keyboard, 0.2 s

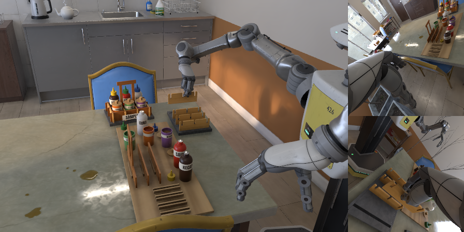R 70 618 1408, -18 97 -16, 29 -10 -95, 0, tips 17 43 133, 25 58 135, 7 58 135, -11 47 60. L 205 412 448, 0 100 0, 94 0 -34, 104, tips 9 10 133, 25 -112 135, 7 -113 135, -11 -113 131. Base. Camera 763, 1 47 88, 100 -1 0

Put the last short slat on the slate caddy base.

R> d4 f29 w32
